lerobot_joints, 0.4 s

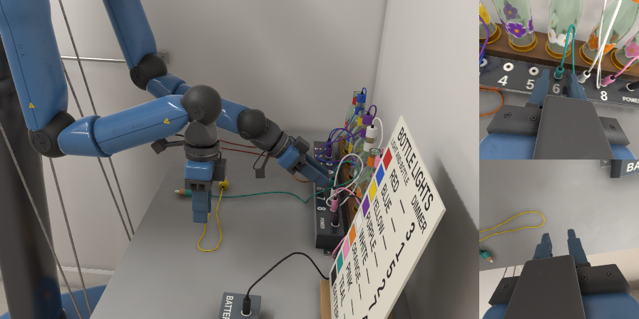R joints 6 0 114 0 -113 -6, 422 -252 127, 0 -1 -100, 0 -100 1, 30. L joints -22 15 67 -34 -34 43, 672 50 73, 82 1 -58, 1 -100 0, 34. Torso joints 737. Base. Camera 586 -1146 675, -9 90 -43, 99 12 3
{"right_j1.pos": 5.8, "right_j2.pos": -0.2, "right_j3.pos": 113.6, "right_j4.pos": -0.4, "right_j5.pos": -113.1, "right_j6.pos": -5.9, "right_grip.pos": 32, "left_j1.pos": -22.3, "left_j2.pos": 15.5, "left_j3.pos": 66.8, "left_j4.pos": -34.1, "left_j5.pos": -34.5, "left_j6.pos": 42.7, "left_grip.pos": 37, "t1.pos": 737.1, "forward.pos": 0.0, "left.pos": 0.0, "turn_left.pos": 0.0}

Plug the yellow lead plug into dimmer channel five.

{"right_j1.pos": 5.8, "right_j2.pos": -0.1, "right_j3.pos": 113.4, "right_j4.pos": -0.4, "right_j5.pos": -113.1, "right_j6.pos": -5.9, "right_grip.pos": 32, "left_j1.pos": -24.7, "left_j2.pos": 5.5, "left_j3.pos": 93.2, "left_j4.pos": -19.9, "left_j5.pos": -58.0, "left_j6.pos": 28.2, "left_grip.pos": 37, "t1.pos": 737.1, "forward.pos": -0.1, "left.pos": 0.1, "turn_left.pos": 0.0}
